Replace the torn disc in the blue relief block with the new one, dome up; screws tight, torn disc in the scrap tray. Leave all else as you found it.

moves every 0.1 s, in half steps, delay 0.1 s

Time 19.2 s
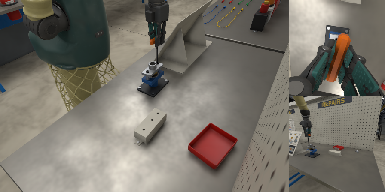C542 R507593440499600501563501423017e413461456

R500502500499550498500
R499502498500532500500e511500524
R500506500
R500508500500504500500
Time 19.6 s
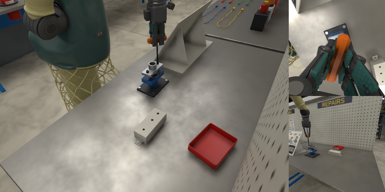C542 R507593440500600500526500403017e417460469

R500512500
R498512501
R500508500
R500506500
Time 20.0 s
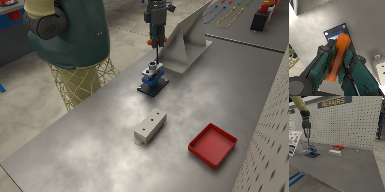C542 R507595440500600500524500403017e418460468

hold
hold
R500506500500470500500
R500506500500436500500
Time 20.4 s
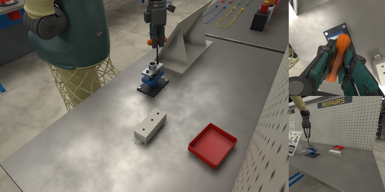C542 R507595440500600500524500403017e418460468

R499506498503408501500e476508401
R499506498503390501500e471516378
R499506498503382501500
R499506498503382501500e476530375
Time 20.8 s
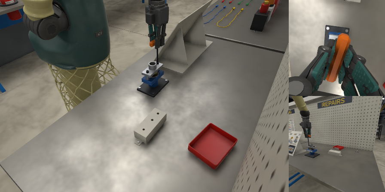C542 R507596440499600499577500436017e414462452

R500506500503382501500
R502506499503382501500e483544378
R500506500503382501500
R500506500504382502500e488558382
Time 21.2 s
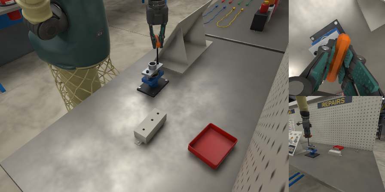C542 R507596440499600499598501517017e409468428

R500506500504382502500
R500506500504382502500e493568397
R501506502503382501500
R498506501503384501500e499568415
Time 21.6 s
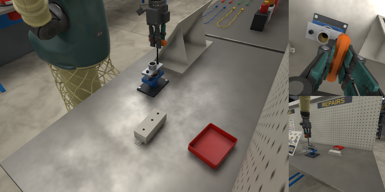C542 R507596440499600499549501587017e407479407

R498506501501382502500
R498506501501382502500e504568428
R498506501501384502500
R499506498501386502500e506564443
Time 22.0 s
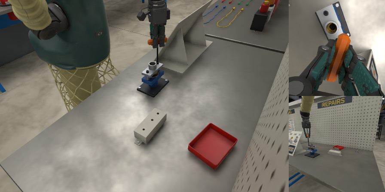C542 R507596441500600500465500594017e406492391

R499506498501388502500
R499506498501388502500e508560457
R498506501500388500500e507558460
R497506499500388500500
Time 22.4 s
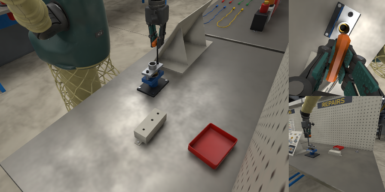C542 R507596441499600501407499536017e407505381

R499506498500390500500e507552467
R499504498501392502500
R501504497501394502500e511550474
R500506500500392500500
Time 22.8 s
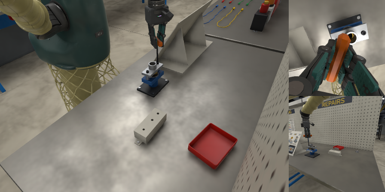C542 R506596441499600501410499457017e408515374

R500506500500392500500e509546477
R500504500500392500500
R499504498500394500500e507546478
R499506498500392500500
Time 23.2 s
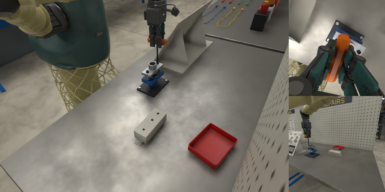C542 R506596441499600500468500405017e410523370

R499506498503398501500e506540484
R502506499501434502500
R500506500501474502500
R500506500500494500500
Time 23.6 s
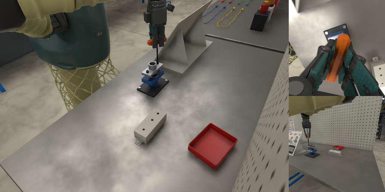C542 R506596440499600501534501406017e412530367

hold
R500504500
R500500500501514502500
R500496500500530500500e498492504
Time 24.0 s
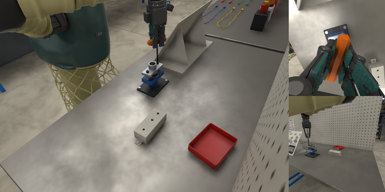C542 R506596440499600501536501407017e411531367

R500490500500542500500
R500484500500552500500
R501488502498574501500e496470512
R499494503498594501500e495466515
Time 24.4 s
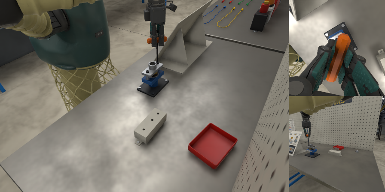C542 R506594440499600501507501400017e410527368

R499498503500602500500
R501496502500604500500e491460520
R501498502500606500500
R501500502498606501500e493458522
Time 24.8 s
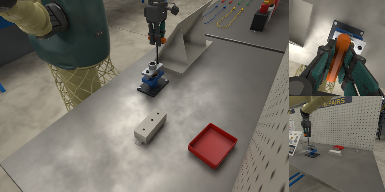C542 R506593441498600501437500422017e409519372

R500498500497606499500
R500498500499608498500e491456527
R501498502500608500500
R501498502500610500500e496452534
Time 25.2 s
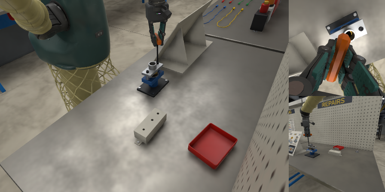C542 R507593440499600500400499492017e407509377

R503498501500610500500
R501498502500610500500e494448542
R500498500500610500500
R500498500498612501500e497446550
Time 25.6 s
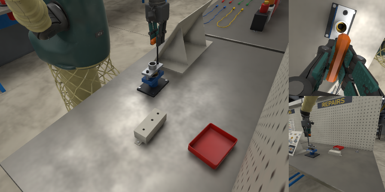C542 R507593441499600501427498568017e406498386

R500498500498616501500
R500500500500616500500e498440563
R500498500499616498500e499442568
R500498500497616499500
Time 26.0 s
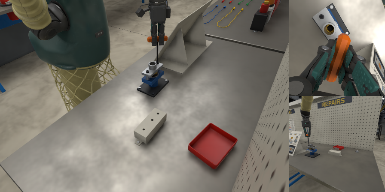C542 R507593440499600501504499600017e405486398

R500498500500616500500e504442583
R500498500500616500500
R498500501500614500500e509450592
R498498501500616500500
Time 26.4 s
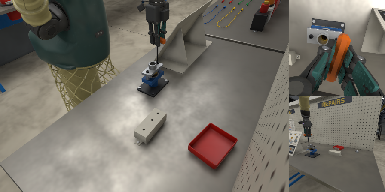C542 R507593440499600501579500561017e406473416

R498498501498616501500e514458603
R498498501498616501500
R500500500498614501500
R500498500499614498500e524474611
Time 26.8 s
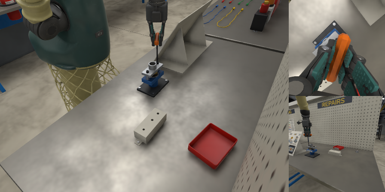C542 R506593440499600501597501478017e409464438

R499498503499612498500
R498500501500596500500e523490595
R498500501498576501500
R500502500498552501500e517500551
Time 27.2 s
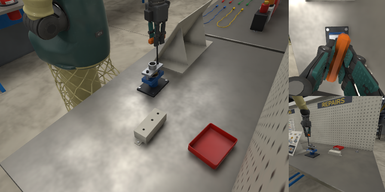C542 R506593440500600501551501414017e414460461

R501504502500534500500
R500506500500516500500
R500506500500504500500
R500510500
